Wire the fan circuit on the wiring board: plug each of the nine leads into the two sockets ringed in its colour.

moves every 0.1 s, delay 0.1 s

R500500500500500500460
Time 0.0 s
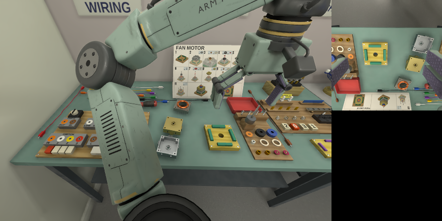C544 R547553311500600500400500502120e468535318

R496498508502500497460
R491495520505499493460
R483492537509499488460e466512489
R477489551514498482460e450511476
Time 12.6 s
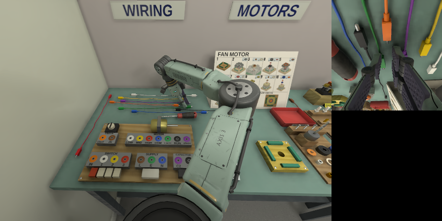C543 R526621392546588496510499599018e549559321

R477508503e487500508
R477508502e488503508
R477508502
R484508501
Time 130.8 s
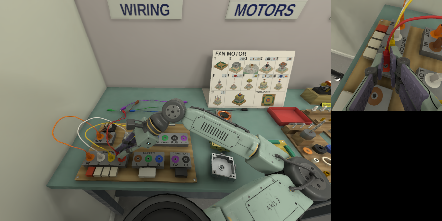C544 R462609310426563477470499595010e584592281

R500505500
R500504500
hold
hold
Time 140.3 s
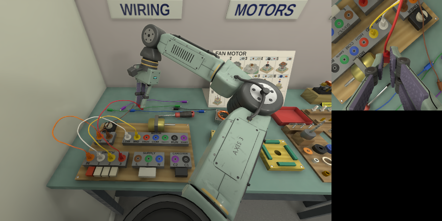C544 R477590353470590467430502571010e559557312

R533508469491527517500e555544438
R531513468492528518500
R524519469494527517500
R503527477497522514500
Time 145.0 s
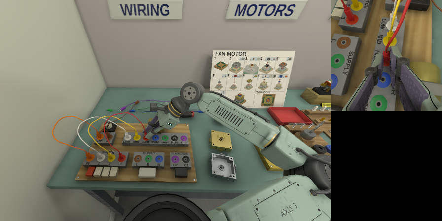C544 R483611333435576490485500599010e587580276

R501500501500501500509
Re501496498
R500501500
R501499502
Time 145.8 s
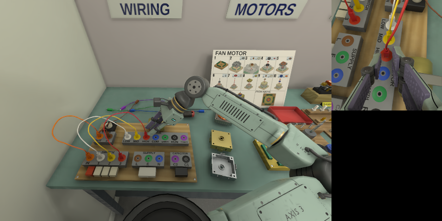C544 R488604334437577490485499599019e587577275

R501465534505483481500e470447552
R481480546507480478500e453448569
R469491553509479477500e441454571
R468496553511479477500e436463561
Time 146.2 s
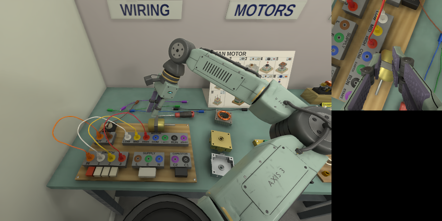C544 R486593349462591484461500592019e576559293

R468497552513479478500e434469551
R468498551515480480500e437476540
R468500552517479481500e439481533
R469504550518479482500e446495529
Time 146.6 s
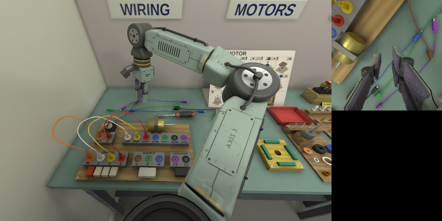C544 R473591370494600495435500576019e549546316

R470514548520479483500e455507525
R472524543521480485500
R476532537521480487500
R482534528519482489500e490521512
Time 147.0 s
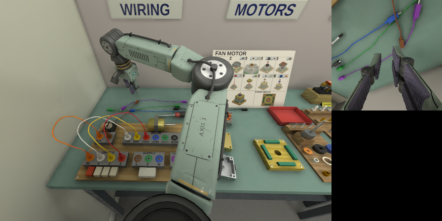C544 R461598389515596523416500554019e529546326

R488532519514487493500e497524510
R491526513509492497500
R495515506504496499500
hold
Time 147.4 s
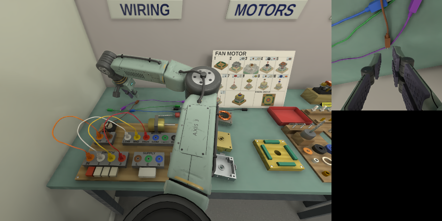C544 R457610397518589541408500540019e526554330

hold
hold
R500507501
R500513501
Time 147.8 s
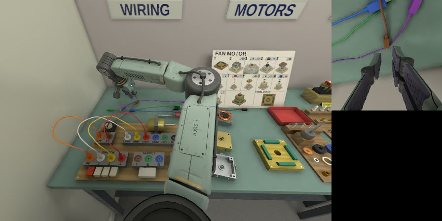C544 R456611397517589542408500539019e526555330

R500517500
R501516500
R501514500
R500512500500499500500
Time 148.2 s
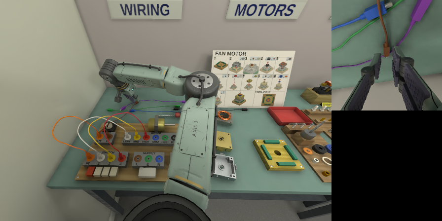C544 R457617397518589542408500539019e527558331

R500509500
R500507500e499499500
Re499498500
hold
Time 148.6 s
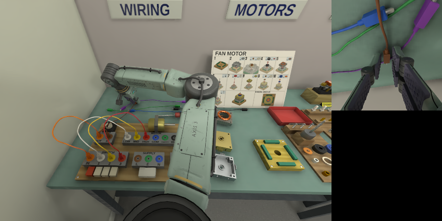C543 R457621397517589542408500538019e527560331

hold
R500501500500500500481
hold
hold
hold
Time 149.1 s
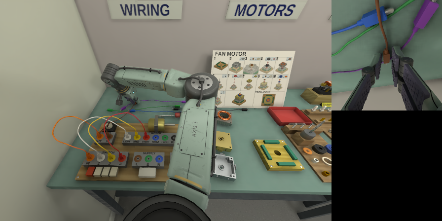C543 R456621397517589542408499538015e527560331

hold
hold
hold
hold
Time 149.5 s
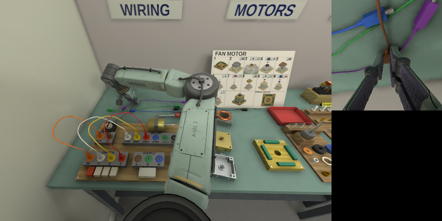C544 R457621397517589542408499538010e527560331

R501488499
R501473498498500500500
R502454498493501503500e499482495
R502444497488501505500e495479495
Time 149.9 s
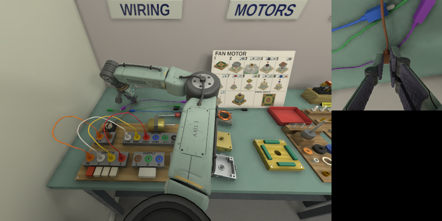C544 R457616397517589541408500538010e527558331

R503437497485501506500e490479496
R503437495484502507500e486481497
R507442488484503507500e489482496
R512446477483504508500e496483494
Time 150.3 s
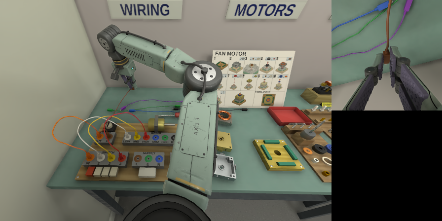C543 R458591395510597523408500540010e524549329

R518460462483505508500e514489491
R524477451483506508500e531497489
R527490445483508508500e543505486
R528497442482509509500e547512484
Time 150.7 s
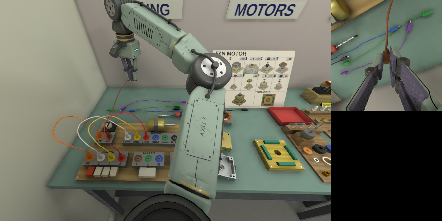C543 R465573381498600499411499546010e529544325

R528500442482510510500e549516481
R528500442483511510500e551518476
R528500441484512511500e552520471
R527502441484513512500e553525465
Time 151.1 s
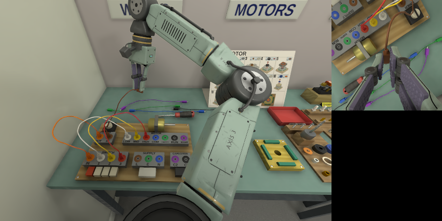C544 R477572357483596478419499558010e550550317

R526507440484514513500e553530459
R522514443486515513500
R516527447487517513500
R508540454487518514500
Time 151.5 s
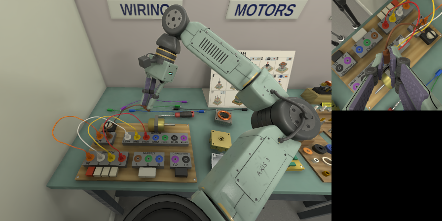C544 R487574333461585465432498573010e572561300

R499551461488518515500
R492553469491518514500e522561447
R482549476494515511500e511550459
R475540482496510507500e504536475
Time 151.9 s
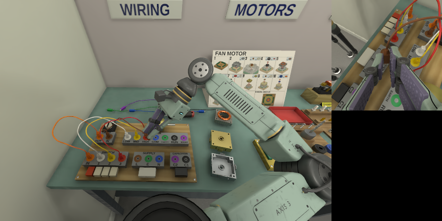C544 R488593316436569466453499588010e586586278

R473528487498505504500e499521492
R477516490
R487507494
hold
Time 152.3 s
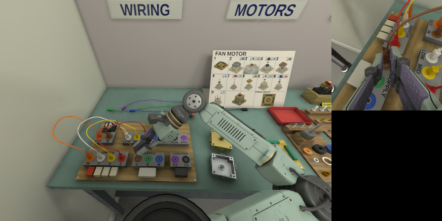C544 R478605310428563470461500592010e586596273

hold
hold
R501504500
R502509500
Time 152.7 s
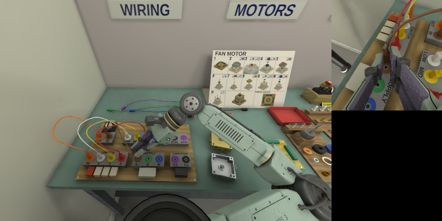C544 R477606310428563471462499592010e586596273

R502510500
R501509500
R500507500
R500505500
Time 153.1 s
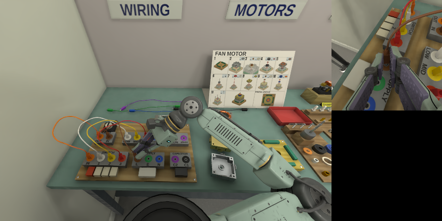C544 R477610310428563470462499592010e586599271

hold
hold
R501502500502500494500
R502501500504500490500
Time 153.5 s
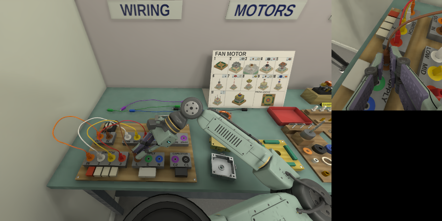C543 R477610310428563471462499592010e586600271

R502501501505500488500
R503502502504500489500
R502505501503500492500
R501509501
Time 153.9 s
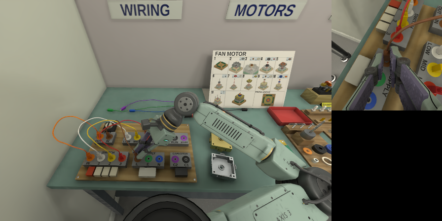C543 R478610310438574474462500592010e587590275

R501511500
R500512500
hold
hold
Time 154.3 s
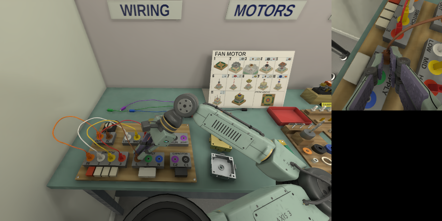C543 R478612310438574475462499592010e587591275

R499508500
hold
R499507500
R499502500
R499498500
R499497500
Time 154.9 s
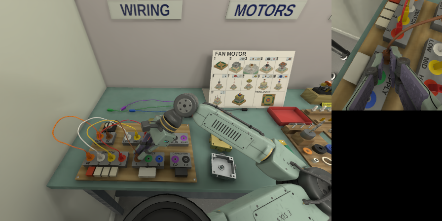C544 R478611310439575475462499592010e587590275

hold
hold
R500499500
R500500500500501501510
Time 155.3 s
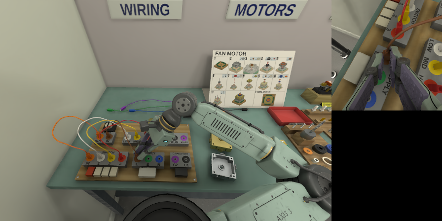C544 R478611310440576475462500592010e587589275

R500501500500501501509
R500501500
hold
R501499500
